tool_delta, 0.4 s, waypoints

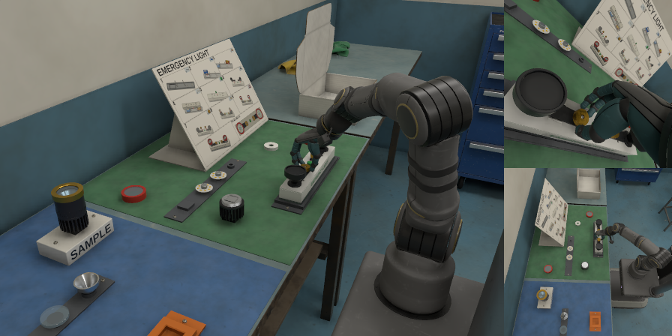R 140 517 988, 0 100 0, -68 0 73, 23, tips 8 21 104, 21 59 105, 4 54 103. Base. Camera 1357, 1 47 88, 100 -1 0

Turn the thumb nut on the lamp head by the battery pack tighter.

R503499501500500463508t505496500i499501500m501506502 B500500500
